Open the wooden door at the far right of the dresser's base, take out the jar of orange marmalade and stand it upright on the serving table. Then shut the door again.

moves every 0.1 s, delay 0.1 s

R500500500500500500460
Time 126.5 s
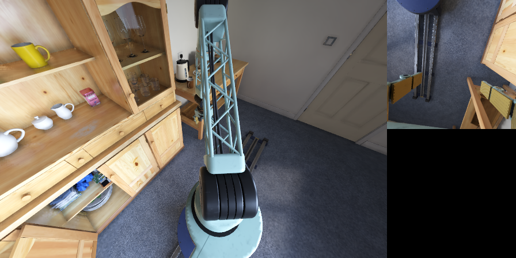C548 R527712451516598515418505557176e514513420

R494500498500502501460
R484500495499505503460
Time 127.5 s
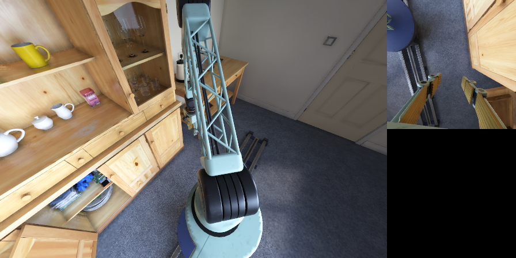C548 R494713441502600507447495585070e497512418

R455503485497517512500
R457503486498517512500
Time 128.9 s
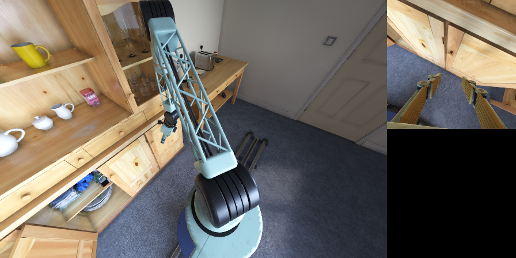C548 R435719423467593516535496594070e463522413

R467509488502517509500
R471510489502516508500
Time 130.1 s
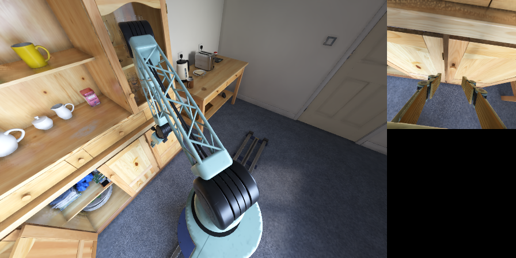C548 R418726418461587531561500579070e441536409

R481528517
R480528517
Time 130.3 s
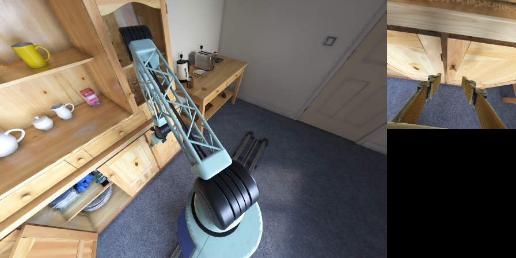C548 R414731421461587530561500579070e439540410

R483524515
R487517512
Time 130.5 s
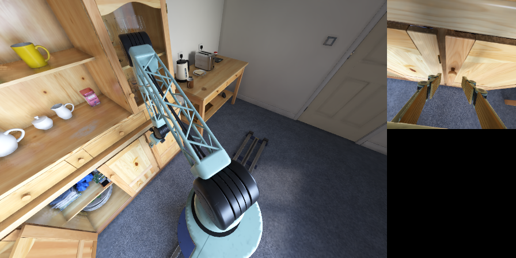C548 R410737425461587530561500579070e437545411

R490513509
R492510507
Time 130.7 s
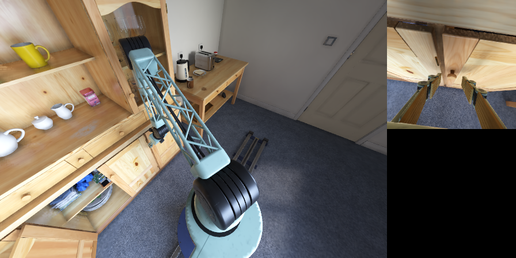C548 R408741427461587530561500579070e435549411

R494509505
R496506503
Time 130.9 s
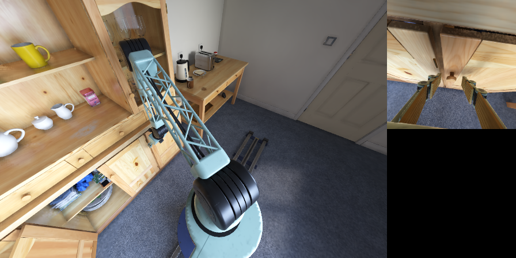C548 R406743429461587530561500579070e434551411

hold
hold
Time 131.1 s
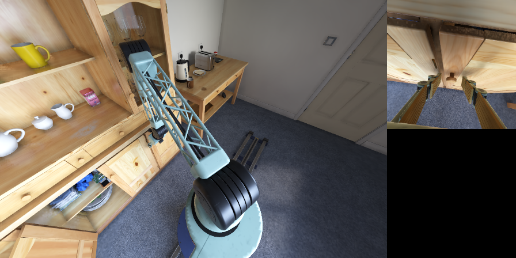C548 R406743429461587530561500579070e434552411

R500500499500500500460
R500500500500500500460
R500500500500500500460
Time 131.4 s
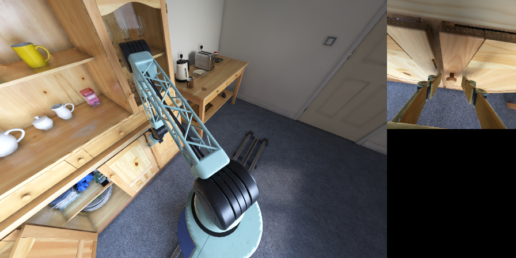C548 R406743429461587531561500579070e433552411

R500500500500500500460
R500500500500500500460
